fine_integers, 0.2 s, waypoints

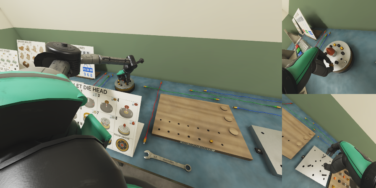R 602 -301 307, 1 0 -100, 87 50 1, 31, tips 15 23 124, 24 70 125, 6 70 125, -10 40 66, -21 39 60. L 467 599 99, -1 0 -100, -3 -100 0, 3, tips 15 -34 124, 16 -57 126, 7 -45 63, -10 -43 56, -22 -42 51. Base. Head 43 40. Camera 72 59 556, 54 52 -66, 69 -73 -2
60154,-30092,30685,15718,27085,80,3135,1457,2334,12441,2365,6951,12506,588,6988,12492,-995,4042,6572,-2138,3860,5981,46670,59928,9858,31363,-499,-91,260,1508,-3384,12442,1579,-5747,12571,682,-4541,6285,-1012,-4340,5555,-2194,-4177,5061,0,0,0,7576,7055

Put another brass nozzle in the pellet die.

60181,-30163,30676,15777,27131,194,3217,1452,2337,12371,2367,6947,12508,588,6983,12496,-1002,4064,6472,-2114,3859,5990,46603,61393,9175,31423,-397,-12,0,1568,-4493,12056,1750,-4534,12155,679,-4552,6292,-1025,-4368,5541,-2151,-4178,5055,-21,42,0,7433,7055
